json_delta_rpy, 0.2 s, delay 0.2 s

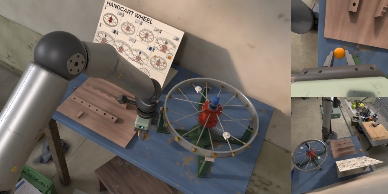R 590 -104 48, 0 0 -100, 97 26 0, 35. Camera 37 -334 916, 61 26 -75, 48 -87 9

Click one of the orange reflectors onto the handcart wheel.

{"arm": {"position": {"x": -0.5, "y": -22.1, "z": 46.4}, "rotation": {"roll": 0.0, "pitch": -0.1, "yaw": -1.6}, "grip": 0.01}}
